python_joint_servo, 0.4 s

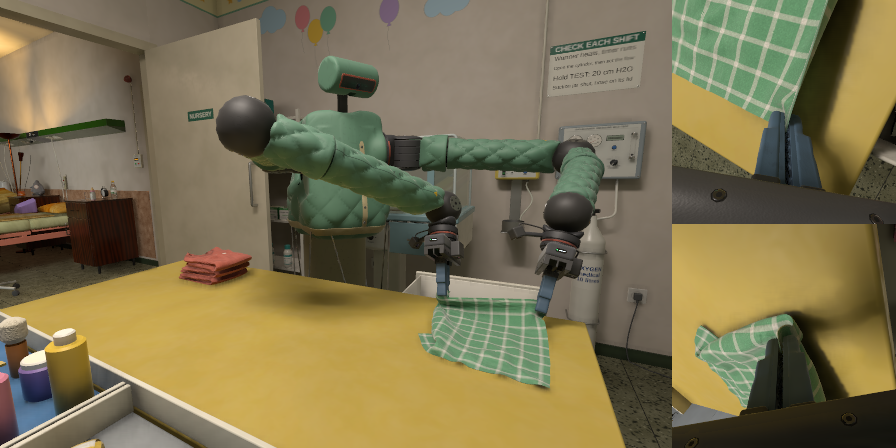R joints 95 12 -113 114 61 -89 -112, 654 92 864, 46 -23 -86, -52 72 -46, 2. L joints 86 57 -102 107 91 -47 -82, 783 236 863, 23 -45 -87, -72 52 -46, 2. Torso joints 653. Base. Camera 1330 -297 1143, -97 20 -16, 21 98 -2
right.servo_j([1.658, 0.217, -1.964, 1.991, 1.072, -1.546, -1.961])
right.gripper.move(0.002)
left.servo_j([1.501, 0.999, -1.772, 1.872, 1.587, -0.820, -1.424])
left.gripper.move(0.002)
torso.move(0.653)
base.move(0.000, 0.000, 0.000)

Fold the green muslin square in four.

right.servo_j([1.644, 0.189, -1.971, 1.985, 1.075, -1.565, -1.938])
right.gripper.move(0.000)
left.servo_j([1.480, 1.029, -1.771, 1.889, 1.579, -0.789, -1.444])
left.gripper.move(0.000)
